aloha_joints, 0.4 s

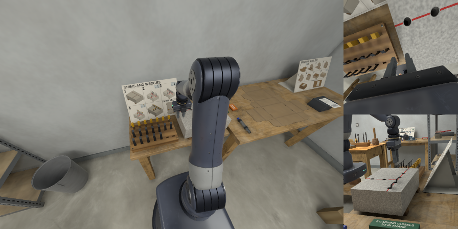R joints 9 32 90 0 58 -8, 494 -66 130, 1 0 -100, -2 -100 0, 26. Torso joints 494. Base. Camera 17 132 699, 65 -18 -74, -27 -96 0
[0.152, 0.553, 1.568, 0.001, 1.013, -0.135, 0.23, 0.494, 0.000, 0.000, 0.000]

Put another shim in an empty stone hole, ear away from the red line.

[-0.115, 0.499, 1.728, 0.012, 0.912, 0.117, 0.23, 0.494, 0.000, 0.000, 0.000]
